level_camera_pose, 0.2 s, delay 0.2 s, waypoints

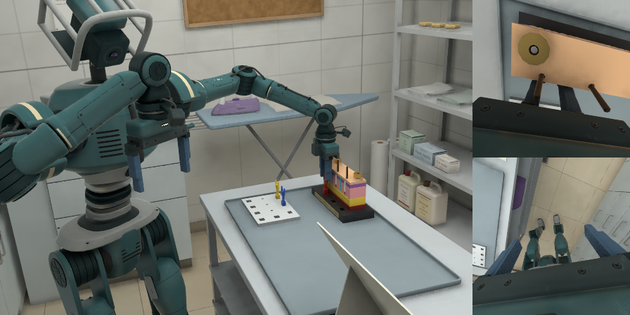R -167 344 898, 0 100 0, -65 0 -76, 110. L 262 622 1536, -1 100 0, 24 0 -97, 28. Base. Camera 1573, -2 33 94, 100 6 0
R458586474500600500435500424110 L565655634499600500524500403028 B500500500

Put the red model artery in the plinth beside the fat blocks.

L565657634500600500524500403021
